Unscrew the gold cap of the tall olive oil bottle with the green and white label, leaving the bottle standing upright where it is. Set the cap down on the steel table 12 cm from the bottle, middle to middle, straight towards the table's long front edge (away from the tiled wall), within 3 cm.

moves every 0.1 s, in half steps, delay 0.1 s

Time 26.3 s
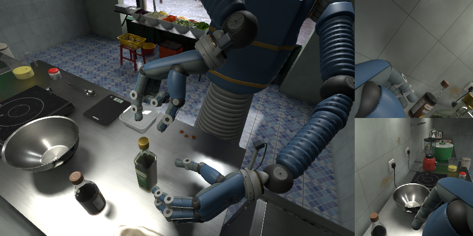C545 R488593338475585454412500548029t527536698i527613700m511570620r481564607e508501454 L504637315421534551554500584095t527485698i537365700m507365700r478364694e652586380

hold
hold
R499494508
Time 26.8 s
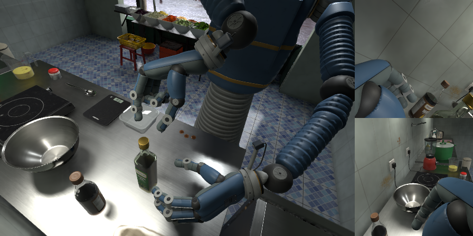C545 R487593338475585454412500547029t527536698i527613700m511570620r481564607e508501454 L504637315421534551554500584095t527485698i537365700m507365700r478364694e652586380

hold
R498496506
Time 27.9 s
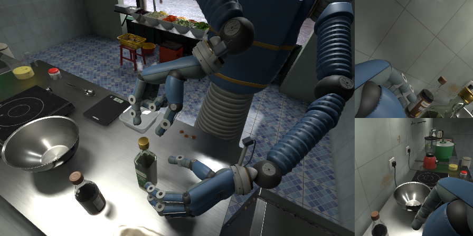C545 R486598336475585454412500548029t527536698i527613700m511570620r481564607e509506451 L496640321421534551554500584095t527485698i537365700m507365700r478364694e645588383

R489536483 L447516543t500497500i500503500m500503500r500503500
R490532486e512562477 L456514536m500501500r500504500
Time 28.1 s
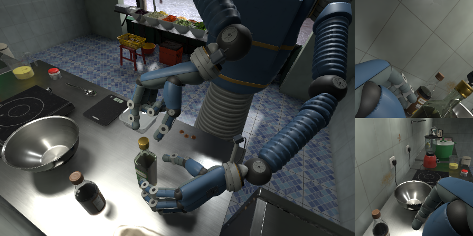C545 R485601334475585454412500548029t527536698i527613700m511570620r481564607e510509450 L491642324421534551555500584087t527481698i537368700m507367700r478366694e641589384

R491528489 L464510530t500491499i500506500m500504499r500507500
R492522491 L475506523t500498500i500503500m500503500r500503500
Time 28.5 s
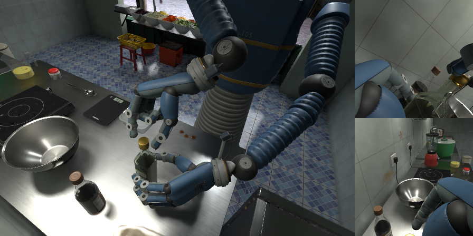C545 R483607331475585454412500548029t527536698i527613700m511570620r481564607e511514448 L484645328421534551554500584079t527477698i537372700m507371699r478372694e636591387

Lt500492500i500505500m500502500
Lt501479497i500511499m500505499
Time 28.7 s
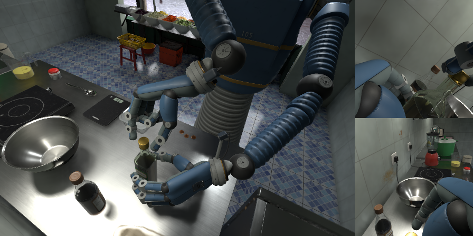C545 R483607331475585454412500548029t527536698i527613700m511570620r481564607e511514448 L484645328421534551554500584076t527476698i537374700m507373699r478374694e635591387

Lt500497500i500502500m500501500r500504500
Lt500490498i500508499m500507499r500508500
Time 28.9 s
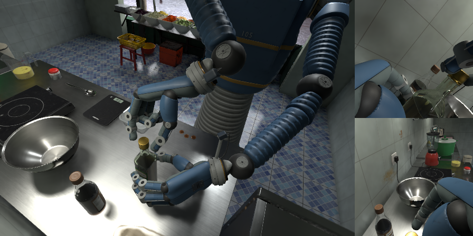C545 R483607331475585453412500548029t527536698i527613700m511570620r481564607e511514448 L484645329421534551554500584061t527465697i537380699m507375699r478374694e636591387

R499498504 Lt501479496i500514498m500509499
Lt503466492i500521496m500513498r500506500
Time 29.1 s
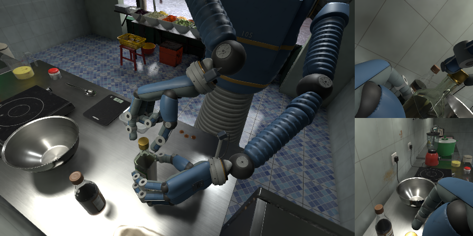C545 R483607331475585453412500548029t527536698i527613700m511570620r481564607e511514448 L484645328421534551554500584059t527465697i537381699m507378699r478379694e635591387

Lt503469492
L504492508t503467491i500523495m500511498r500506499
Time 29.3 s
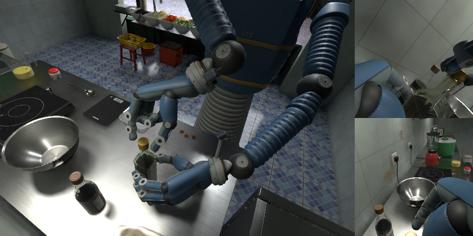C545 R483607331475585453412500548029t527536698i527613700m511570620r481564607e511514448 L484645328421534551554500584056t527463697i537381699m507381699r478382694e635591387

hold
hold
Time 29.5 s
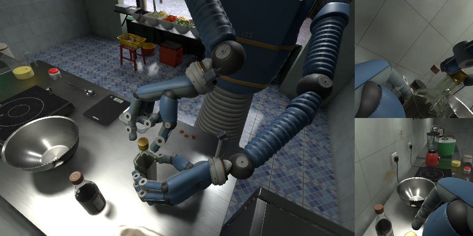C545 R483608331475585453412500548029t527536698i527613700m511570620r481564607e511514448 L484645329421534551554501584055t527463697i537382699m507381699r478382694e636591387

Li499523496r500505499
hold
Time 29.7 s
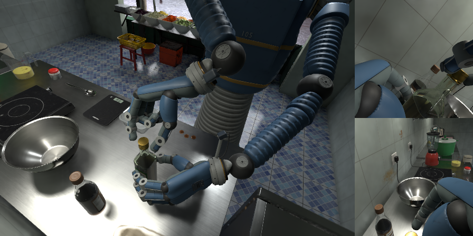C545 R483608331475585453412500548029t527536698i527613700m511570620r481564607e511514448 L484645329421534551554501584055t527463697i537382699m507382699r478383694e636591387

hold
R499496504t500509500i501491500
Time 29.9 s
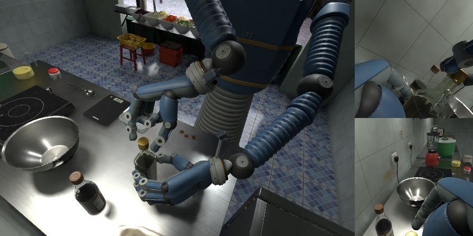C545 R483607331475585453412500548029t527536698i527613700m511570620r481564607e511514448 L484645329421534551554501584055t527463697i537382700m507382699r478383694e636591387

R499496502500498500500t500513500i501488500
R497496501500490500500t500512500i501487500
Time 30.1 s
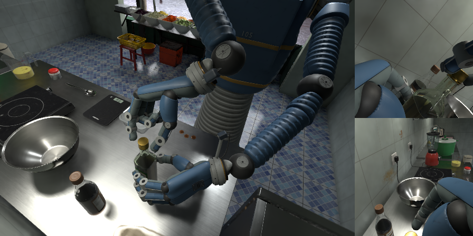C545 R483607331475585453412500548022t527541698i528608700m511570620r481564607e511514448 L484645329421534551554501584055t527463697i536382700m507382699r478383694e636591387

R495496503500480500500t500511500i501489500
R492496506500464500500t500503499i500496499m500500499
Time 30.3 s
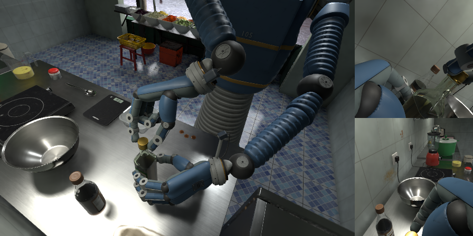C545 R483607330476585453411500546013t527547699i528602701m511570620r481564607e510513449 L484645328421534551554501584055t527463697i536382700m507382699r478383694e636591387

R489498507500450500500t501513495i502487495m500500496r500501496e424474544
R489498509499440497500t502523492i504477492m500499495r500500495
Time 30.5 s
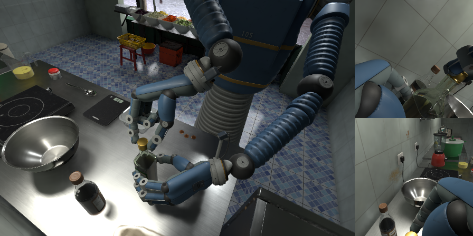C545 R483607330480585451407500537012t527547699i528601700m511570619r481564606e504509452 L484645328421534551554500584055t528463697i536382700m507382699r478384694e636591387

R489496507499436497500t501527491i504475491m500499495r500500495
R492492506499436497500i504475492m500500495r500500495
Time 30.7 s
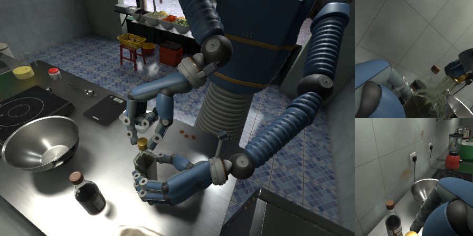C545 R482608330489585448402500520011t530548698i529599699m511570616r481565602e496505458 L484645328421534551554500584055t528463697i536382700m507382699r478384694e636591387

R494492504501434498500m500500495r500501495
R494492504501434498500t498527492m500500495r500501495e414502560
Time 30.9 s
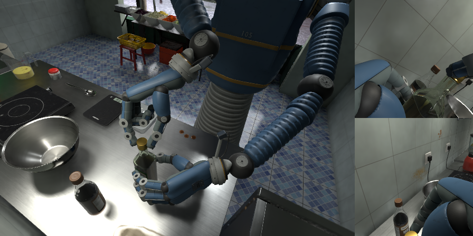C545 R482608330498585447400500503010t530548698i529599699m511570613r481565599e490502463 L484645329421534550554500584055t528463697i536382700m507382699r478384694e637591387

R495492503501434498500m500500495r500501496e414516560 Lt500466491i500523495r500504499
R493492502499434497500m500500495r500501496e419524557
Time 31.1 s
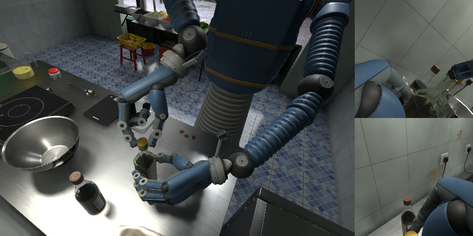C545 R482608330510585449402500480010t527549698i529600700m511570609r481566595e483501469 L484645329421534550554501584055t528463697i536382700m507382699r478384694e637591387

R492494499499434497500i504474491m500500495r500501496
R492496499499436497500m500500495r500501496
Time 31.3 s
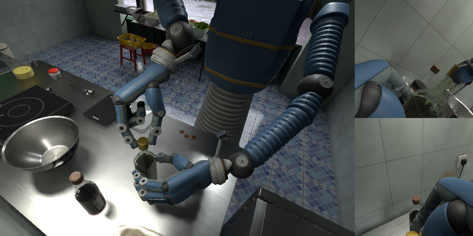C545 R482608330518585451406500466010t526549697i529600700m511570606r481566594e477502474 L484645329421534551554501584055t527463697i536382700m507382699r478384694e636591387

R494496498499438497500
R496496499498446499500m500502498r500502498e472528514
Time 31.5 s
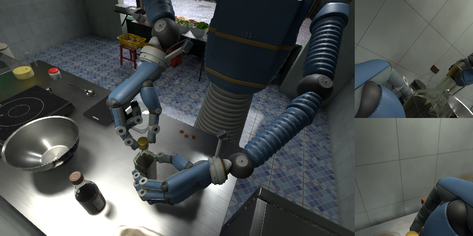C545 R481608330527585456414501449010t526549697i529600700m511570603r481567591e472503478 L483645329421534551554501584055t527463697i536382700m507382699r478384694e636591387

R498496499496454499500
R498496499496462499500e487534495
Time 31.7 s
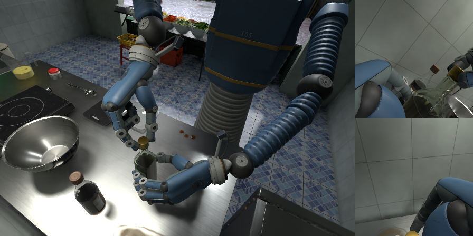C545 R481608330534585461423502436010t526549697i529600700m511571602r481568590e470504480 L483645329421534551554501584055t527464697i536383700m507382699r478384694e636591387

R501496498498466499500
R501494496498468499500
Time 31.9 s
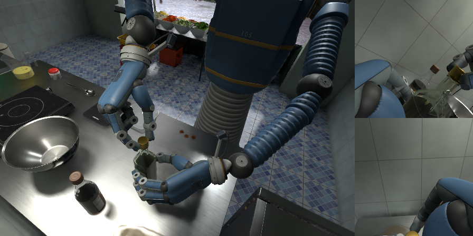C545 R481608330539585464431501428011t526549697i529600700m511572602r481569590e469506481 L483645329421534551554501584055t527464697i536383700m507382699r478384694e636591387

R501494496498468499500
R501494496498468499500
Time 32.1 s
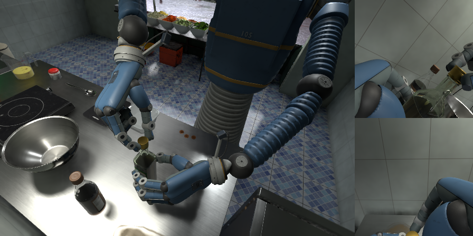C545 R481607330542585468437501422011t526549697i529600700m511572602r481569590e466511482 L483645329421534551554501584055t527464697i536383700m507382699r478384694e636591387

R499494497498466499500
R499494497496462499500
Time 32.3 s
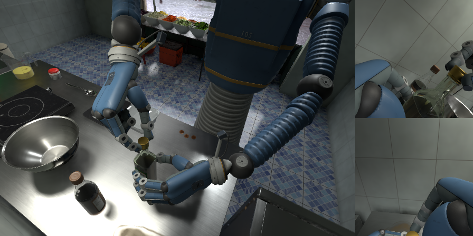C545 R481607329545586474447502415011t525549697i529600700m511572602r481569590e462519483 L483645329421534551554501584055t527463697i536383700m507382699r478384694e636591387

R499496497496460499500
R501496498496460499500
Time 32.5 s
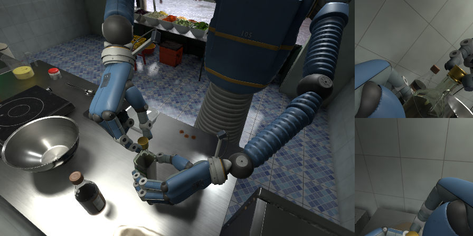C545 R481607329547586478455502411011t525549697i529600700m511572602r481569590e461527483 L483645329421534551554501584055t527463697i536383700m507382699r478384694e636591387

R503496499496462499500
R504496499496472499500
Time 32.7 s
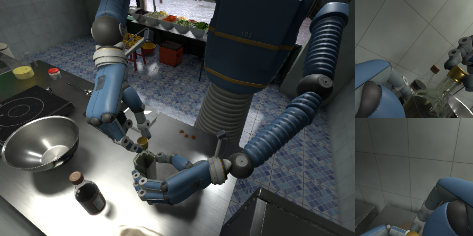C545 R480607329549585483465502406011t525549697i529600700m511572602r481569590e461534481 L483645329421534551554500584055t527463697i536383700m507382699r478384694e636591387

Rt503524493i504475492m500500499
R506494502498494499500t502512497i502488497
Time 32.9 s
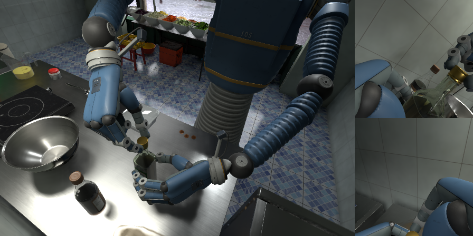C545 R480607329551585487473501404011t525549697i529600700m511572602r481569590e462538479 L483645329421534551554500584055t527463697i536383700m507382699r478384694e636591387

Rt500499500i500501500m500500501
Rt500498500i500502500m500500501
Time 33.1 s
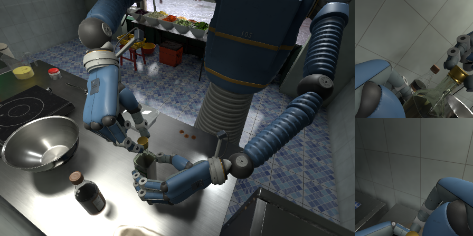C545 R481607329552585487475501403012t526549698i529600700m511572601r481569590e462538479 L483645329421534551554501584055t527463697i536383700m507382699r478384694e636591387

Rt500498500i500503500
Rt500497500i500503500
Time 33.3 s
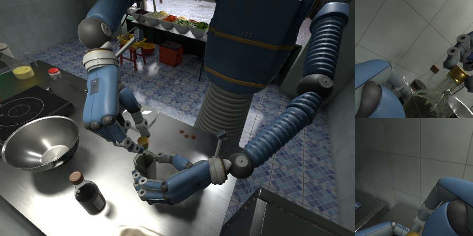C545 R481607329552585487475501403015t526547698i529602700m511572602r481569590e462538479 L483645329421534551554501584055t527464697i536383700m507382699r478384694e636591387

Rt500493500i499507500m500500503r500498505
Rm500495507r500498508
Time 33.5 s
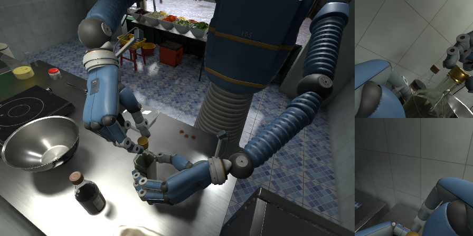C545 R481607329552585487475501403017t526545698i529604700m511572602r481569590e462538479 L483645329421534551554500584055t527464697i536383700m507382699r478384694e636591387

Rt501496500m500498510r500498508
Rm499500510r500499509
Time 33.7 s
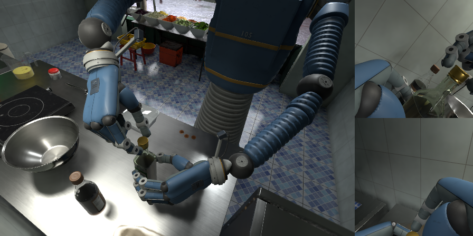C545 R481607329552585487475501403023t526540698i528609700m511568607r481567596e462538479 L483645329421534551554500584055t527464697i536383700m507382699r478384694e636591387

Rm500500504r500499508
R503496503500508500500t500499500i499501500m500500504r500499507
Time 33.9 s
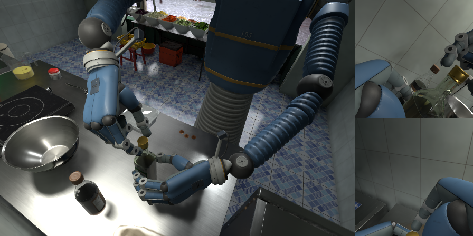C545 R481607329552585487475501403024t526540698i528610700m511569613r481566601e462538479 L483645329421534551554501584055t527464697i536383700m507382699r478384694e636591387

R504496506500520500500m500500504
R506496508499532502500t500499500i500501500
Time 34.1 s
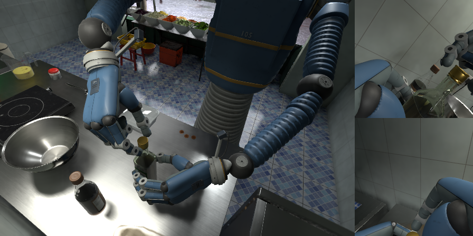C545 R481607329552585486473501404024t526540698i527611700m511568615r481565606e461537480 L483645329421534551554501584055t527464697i536383700m507382699r478384694e636591387

R507494511499538502500m500501503e499444510
R508494509499538502500m500501503
